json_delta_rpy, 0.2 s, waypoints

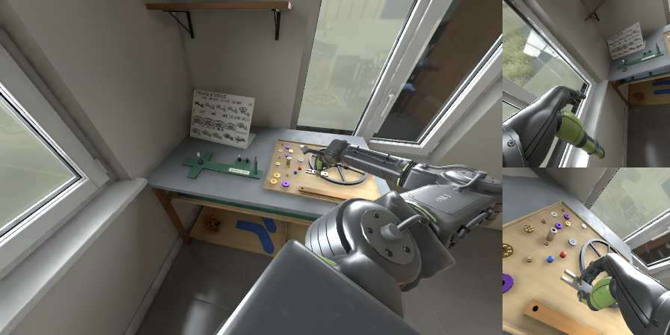R 225 -688 82, -1 -2 -100, 46 -89 1, 17, tips 15 30 124, 23 62 125, 6 62 125, -10 42 57, -22 41 51. L 203 270 500, 24 -11 -97, -86 43 -26, 96, tips 15 12 123, 21 -106 124, 4 -106 125, -13 -107 122, -28 -104 102. Base. Head -48 42. Camera 74 -63 616, 50 -55 -67, -74 -67 0

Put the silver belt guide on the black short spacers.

{"right": {"position": {"x": 91.9, "y": 25.4, "z": 5.8}, "rotation": {"roll": 0.5, "pitch": -0.1, "yaw": -0.4}, "grip": 0.02, "thumb": {"thumb_x": 2.3, "thumb_y": 19.1, "thumb_z": -6.2}, "index": {"index_x": -1.1, "index_y": -8.9, "index_z": -2.8}, "middle": {"middle_x": -0.3, "middle_y": -8.6, "middle_z": -3.6}, "ring": {"ring_x": 0.7, "ring_y": -0.6, "ring_z": 0.5}, "little": {"little_x": 0.6, "little_y": -0.5, "little_z": 0.3}}, "left": {"position": {"x": 0.4, "y": 0.1, "z": -0.3}, "rotation": {"roll": 0.0, "pitch": 0.1, "yaw": 0.0}}, "base": {"forward": 0.6, "left": -0.2, "turn_left": 0.0}, "head": {"pan": 0.5, "tilt": 0.0}}
